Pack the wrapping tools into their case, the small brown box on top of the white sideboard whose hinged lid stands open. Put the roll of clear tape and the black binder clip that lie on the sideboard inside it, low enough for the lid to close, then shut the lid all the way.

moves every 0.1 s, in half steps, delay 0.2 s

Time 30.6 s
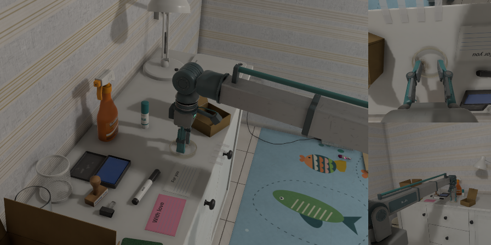C535 R508699502500600501470500405045e531643491

R500504500
hold
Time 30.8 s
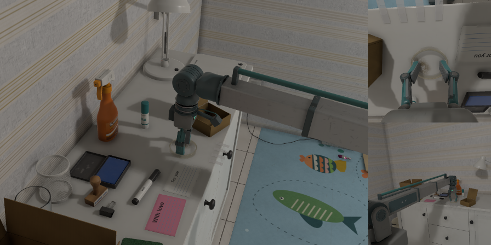C535 R508700502500600501470500405056e531643491

hold
R509476516
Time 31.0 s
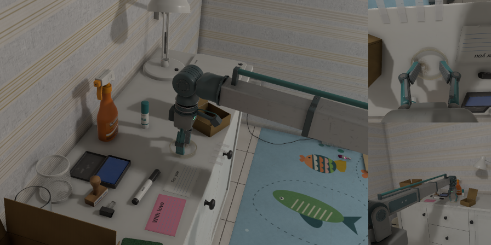C535 R508700502500600501470500405056e531643491

R518448531
R533422555
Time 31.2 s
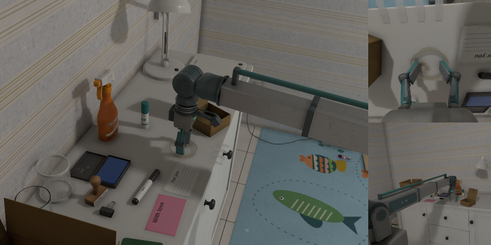C535 R508700502500600501470500405056e531643491

R545418573
R555430591
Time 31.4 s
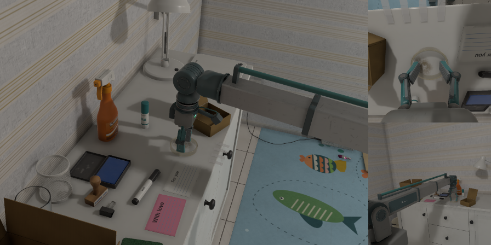C535 R510694506500600501470500405056e533638494

R565448604
R568470609
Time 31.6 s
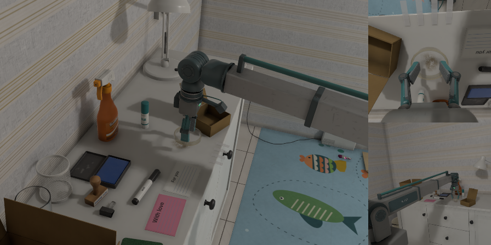C535 R515688513500600500470500405056e537632500

R569488608
R559500598
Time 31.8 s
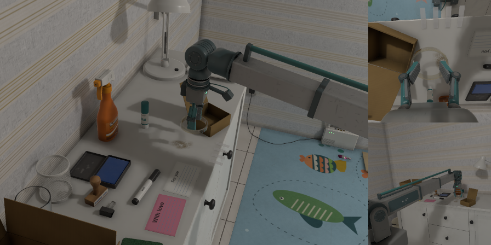C535 R520684522500600500470500405056e541629508

R548506581
R529512552500500500500
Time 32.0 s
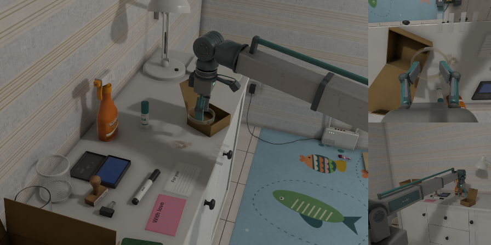C535 R526684531500600500470500405056e546629516

R515516526
hold
